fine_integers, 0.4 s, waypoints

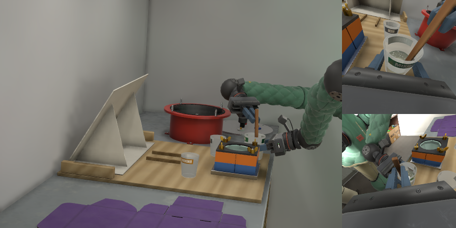R 585 -493 145, -18 91 -36, 98 20 0, 11. L 600 -450 51, 82 -47 -32, -50 -87 -1, 67. Base. Camera 1301 1446 576, -20 -96 -21, -98 19 7
58528,-49250,14533,-13015,-15911,-8946,1082,59983,-44955,5119,22576,-6113,16177,6738,0,0,0

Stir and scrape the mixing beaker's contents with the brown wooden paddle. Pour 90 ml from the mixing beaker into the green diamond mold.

62107,-47450,14434,-13040,-15947,-8909,17,60015,-44909,5108,22558,-6096,16175,6400,4,0,-5
